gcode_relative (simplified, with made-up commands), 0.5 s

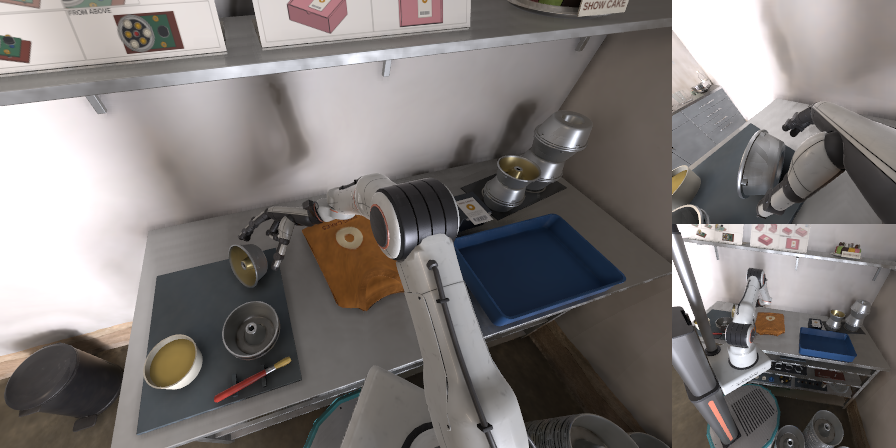R 340 612 951, -78 24 -57, 31 95 -3, 135, tips 21 -12 176, 34 145 178, 9 145 178, -14 57 94, -31 55 84. Base. Head 26 50. Camera 11 193 1645, 58 28 -77, 44 -90 0

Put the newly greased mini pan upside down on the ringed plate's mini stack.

G91 G1 X-34.6 Y9.5 Z-13.6
